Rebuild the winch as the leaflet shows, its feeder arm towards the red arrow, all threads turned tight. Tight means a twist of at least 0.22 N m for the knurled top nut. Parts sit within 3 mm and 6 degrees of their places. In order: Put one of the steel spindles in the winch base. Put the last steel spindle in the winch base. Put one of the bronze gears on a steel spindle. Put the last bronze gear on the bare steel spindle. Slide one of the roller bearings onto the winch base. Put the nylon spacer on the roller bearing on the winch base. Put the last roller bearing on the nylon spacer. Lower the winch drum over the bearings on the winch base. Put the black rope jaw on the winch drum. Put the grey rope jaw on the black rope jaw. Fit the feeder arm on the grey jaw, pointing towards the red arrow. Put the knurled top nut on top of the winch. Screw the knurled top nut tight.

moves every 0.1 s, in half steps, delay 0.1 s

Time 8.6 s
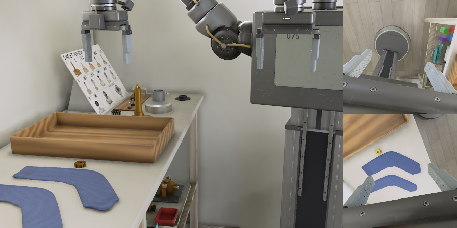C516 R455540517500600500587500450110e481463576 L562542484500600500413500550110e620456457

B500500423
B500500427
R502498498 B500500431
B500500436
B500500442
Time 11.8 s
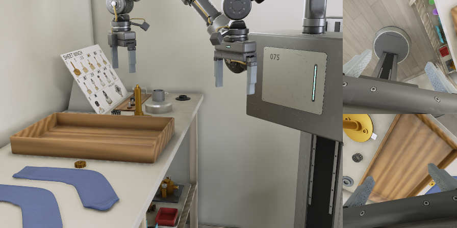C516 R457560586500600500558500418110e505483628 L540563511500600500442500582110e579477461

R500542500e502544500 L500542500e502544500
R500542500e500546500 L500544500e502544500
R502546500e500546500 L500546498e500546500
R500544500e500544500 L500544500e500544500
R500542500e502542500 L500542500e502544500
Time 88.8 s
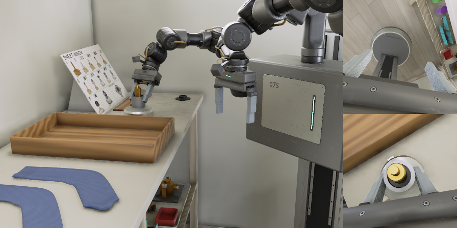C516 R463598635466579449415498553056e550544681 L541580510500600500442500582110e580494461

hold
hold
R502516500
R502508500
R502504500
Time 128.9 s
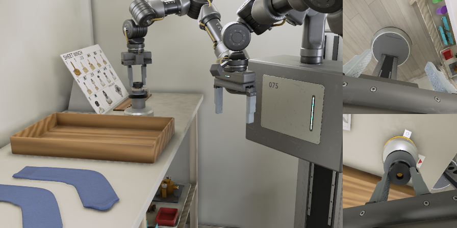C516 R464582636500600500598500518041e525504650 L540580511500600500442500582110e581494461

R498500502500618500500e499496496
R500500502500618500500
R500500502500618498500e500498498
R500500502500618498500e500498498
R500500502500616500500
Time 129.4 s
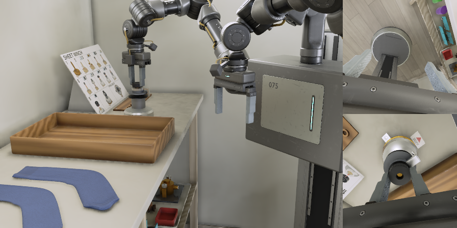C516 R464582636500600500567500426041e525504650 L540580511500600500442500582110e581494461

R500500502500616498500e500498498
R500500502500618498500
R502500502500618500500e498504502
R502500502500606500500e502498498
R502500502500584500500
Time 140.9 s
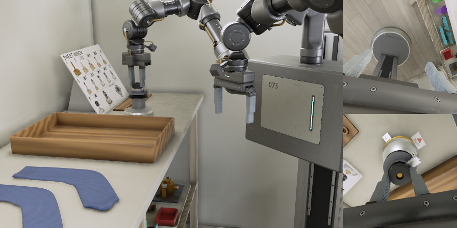C516 R464582636500600500576500435040e525504651 L540580511500600500442500582110e581494461

R500500502500620498500e500498498
R500500502500620498500
R500500502500620498500e498506502
R500500502500616500500e502498498
R502500502500596500500
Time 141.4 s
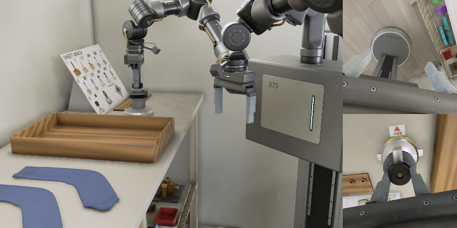C516 R464582636500600500474500404040e525505651 L540580511500600500442500582110e581494461

R502500502500572500500
R502500500500540500500
R500500500500516500500
hold
hold
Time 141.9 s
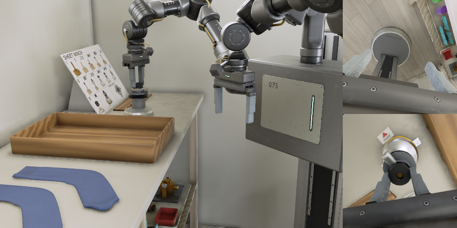C516 R464582636500600500443500418040e524505651 L540580511500600500442500582110e581494461

hold
R502500500500478500510e505492493
R502500500500454500500
R502500500500424500500
R500498500500404500500
R500498500500392500500
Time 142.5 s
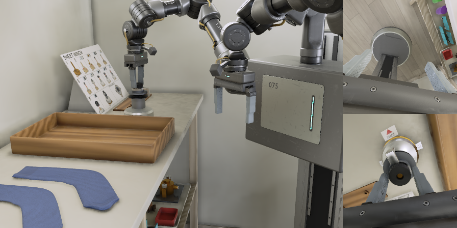C516 R464583636500600500469500405050e525504650 L540580511500600500442500582110e581494461

R500500500500390500500e501494494
R500500500500390500500
R500500500500390500500e502496498
R500498500500388500500e498502502
R502500500500390500500
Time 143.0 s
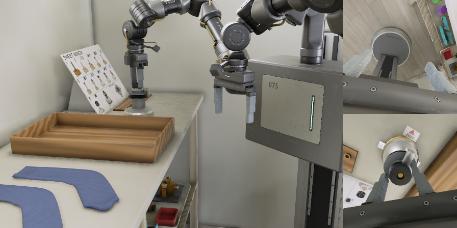C516 R464582636500600500559500419050e526501648 L540580511500600500442500582110e581494461

R500500500500390500500e500502500
R500500500500390500500e500500500
R500498500500390500500
R502500500500390500500e500500502
R502500500500388500500
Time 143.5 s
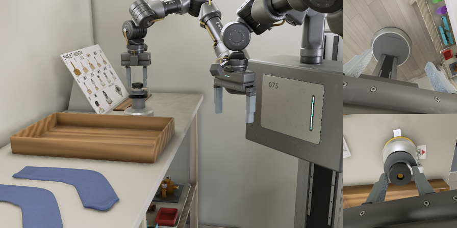C516 R464582636500600500599500511050e526501648 L540580511500600500442500582110e581494461

R500500500500388500500e500500500
R500498500500390500500e498504502
R500500498500390500500
R500500500500388500500e500502502
R500500500500388500500e500500502
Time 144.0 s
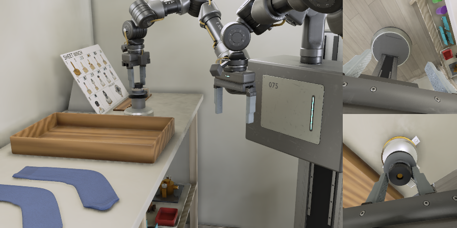C516 R464582636500600500557500582050e526502648 L540580511500600500442500582110e581494461

R500498500498390500500
R500500500500390500500e502502502
R502500500500390502500
R500500500500388500500e501506506
R500498500500390500500e499502504
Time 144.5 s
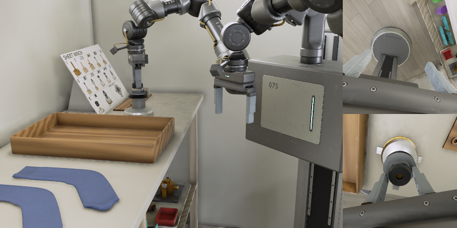C516 R464583636500600500455500589050e526502648 L540580511500600500442500582110e581494461

R500500500500394500500
R500500500500412500500e502496498
R502498500500436500485e497506507
R500498498500486500500
R500500500500532500500
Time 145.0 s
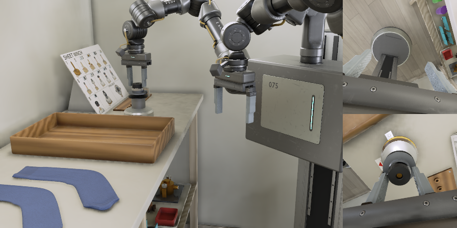C516 R464582636500600500407500536050e525502649 L540580511500600500442500582110e581494461

R500502500500574500500
R502500500500598500500e499508506
R502500500500610500500e500502502
R500498500500612500500
R498500500500612500500e500498498
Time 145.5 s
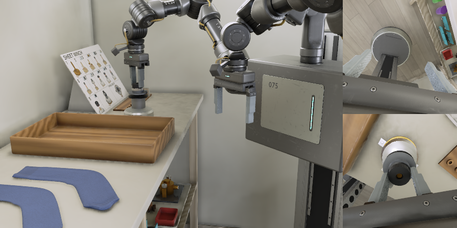C516 R464583636500600500454500589041e525504651 L540580511500600500442500582110e581494461

R498500500500612500500
R498500500500614500492e500500500
R498500500500614500500e501496496
R498500502500614500500
R498500502500612500500e498504502
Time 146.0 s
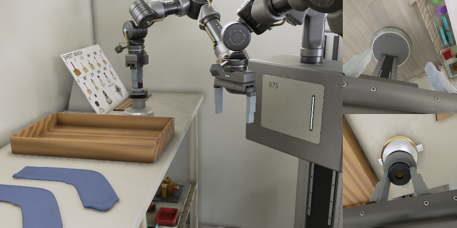C516 R464583636500600500548500588041e525504650 L540580511500600500442500582110e581494461

R498498502500614500500e500498498
R498498502502612500500
R498498502502612500500e499498496
R498498502502612500500e499496496
R498498502502612500500
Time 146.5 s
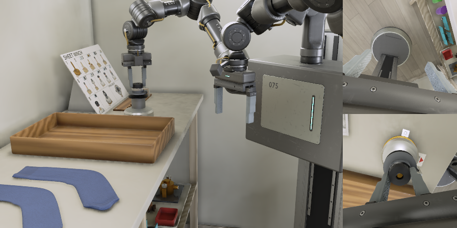C516 R464583636500600500600500510041e525505651 L540580511500600500442500582110e581494461

R500498502500612500500e499494494
R500498502500612498500
R500498502500610498500e497498496
R500498502500594498500e501492492
R500498502500578498500
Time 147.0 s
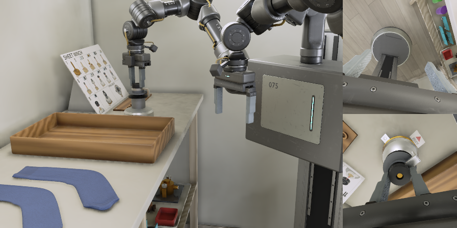C516 R464583636499600500572500430041e525505651 L540580511500600500442500582110e581494461

R500498502500566498500
R500498502500564498500
R500500502500564500500e498502500
R502500502500560500500e504488489
R502500502500540500500
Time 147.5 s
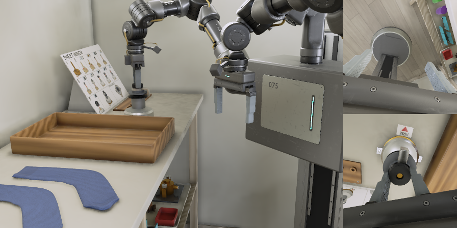C516 R463583636500600500518500402040e525505651 L540580511500600500442500582110e581494461

hold
hold
hold
R502498502500526500500
R502498502500554498500
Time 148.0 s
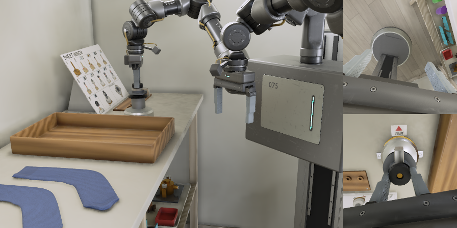C516 R463583636500600500500500400040e525504650 L540580511500600500442500582110e581494461

R502498502500570498500
R502498500500566500500
R500498500500542500500
R500498500500518500500
hold
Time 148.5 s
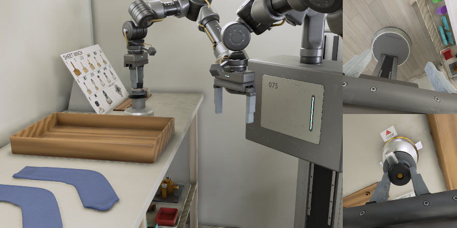C516 R464583636500600500456500410040e524506652 L540580511500600500442500582110e581494461

R500498502500504500504
hold
hold
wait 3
R500498500500502500510
R500498500500502500508
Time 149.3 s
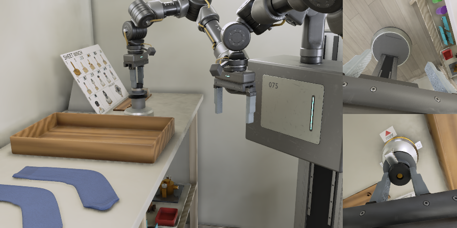C516 R464583636500600500455500411050e524506652 L540580511500600500442500582110e581494461

R500500500
hold
R500494500500502502522
R500482500
R502462500500500500500
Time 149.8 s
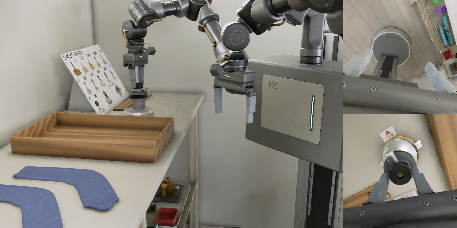C516 R464581636500600500454500411052e525506652 L540580511500600500442500582110e581494461

R502438498e514460463
R502422498e515450450
R500414498
R500422500
R500434500
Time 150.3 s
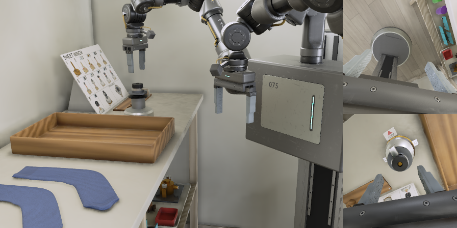C516 R464563636500600500454500411070e527495640 L540580511500600500442500582110e581494461

R500458500
R500480500
hold
hold
hold
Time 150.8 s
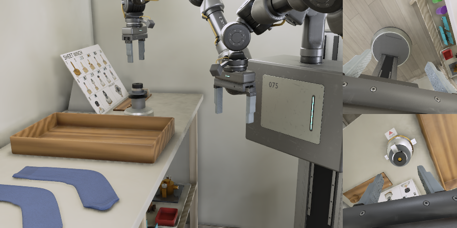C516 R464558636500600500454500411070e528492636 L540580511500600500442500582110e581494461

hold
hold
hold
hold
hold
